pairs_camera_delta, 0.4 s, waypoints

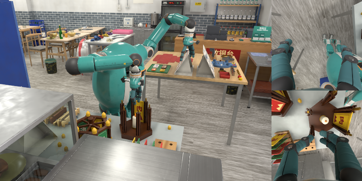R 0 57 1182, 2 89 45, 33 -43 84, 15, tips 0 -17 145, 12 16 147, -12 16 147. L 373 -243 1560, 0 92 39, -69 28 -67, 126, tips 0 75 145, 12 -74 147, -12 -74 147. Base. Camera 756, 0 -92 -39

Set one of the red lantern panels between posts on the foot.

R: position x=-12 y=+77 z=-126 rotation rx=-0.4 ry=+0.0 rz=+0.0 grip=+1 thumb thumb_x=+0 thumb_y=+0 thumb_z=+0 index index_x=+0 index_y=+0 index_z=+0 middle middle_x=+0 middle_y=+0 middle_z=+0 | L: position x=+0 y=+0 z=+0 | base forward=+0 left=+0 turn_left=+0.0
